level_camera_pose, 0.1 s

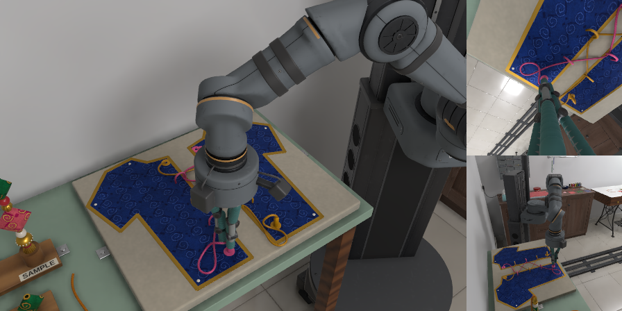R -20 675 515, -1 100 0, -40 0 92, 3. Base. Camera 715, -1 67 74, 100 2 0
R495669379499600500460500592003 B500500500

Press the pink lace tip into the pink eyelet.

R495672379500600500460500591000
